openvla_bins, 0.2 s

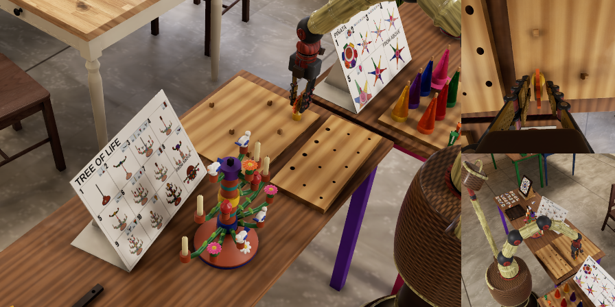R 224 -167 2091, -5 72 69, -79 -45 41, 31. Base. Camera 1387, 4 -72 -69

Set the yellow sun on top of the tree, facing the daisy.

128 128 128 128 128 128 13 128 128 128
